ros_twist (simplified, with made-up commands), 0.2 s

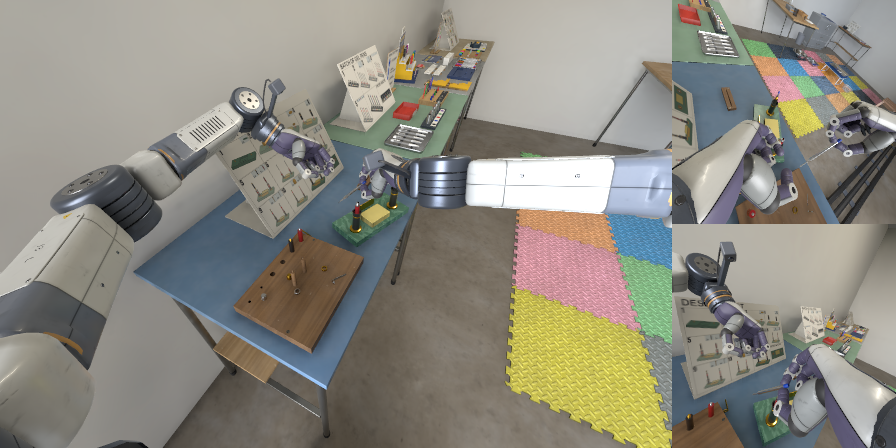R 613 61 999, 21 50 -84, 92 18 34, 0, tips 17 36 106, 19 52 107, 6 45 63, -10 43 56, -22 42 51. L 642 155 988, -59 -59 -56, -80 52 30, 10, tips 18 -29 106, 18 -65 108, 7 -44 74, -10 -40 66, -21 -39 59. Head 12 44. Camera 131 16 1348, 71 15 -69, 20 -98 0

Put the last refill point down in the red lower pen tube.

right_twist: {linear: {x: 0.070, y: 0.009, z: -0.017}, angular: {x: -0.61, y: 0.10, z: 0.38}}
right_gripper: {position: 0.000}
right_thumb: {thumb_x: 0.000, thumb_y: 0.000, thumb_z: 0.000}
right_index: {index_x: 0.000, index_y: 0.000, index_z: 0.000}
right_middle: {middle_x: 0.000, middle_y: 0.000, middle_z: 0.000}
right_ring: {ring_x: 0.000, ring_y: 0.000, ring_z: 0.000}
right_little: {little_x: 0.000, little_y: 0.000, little_z: 0.000}
left_twist: {linear: {x: 0.053, y: 0.024, z: -0.021}, angular: {x: 0.32, y: -0.58, z: -0.22}}
left_gripper: {position: 0.010}
left_thumb: {thumb_x: 0.000, thumb_y: 0.000, thumb_z: 0.000}
left_index: {index_x: 0.000, index_y: 0.000, index_z: 0.000}
left_middle: {middle_x: 0.000, middle_y: 0.000, middle_z: 0.000}
left_ring: {ring_x: 0.000, ring_y: 0.000, ring_z: 0.000}
left_little: {little_x: 0.000, little_y: 0.000, little_z: 0.000}
head: {pan: 0.00, tilt: 0.00}
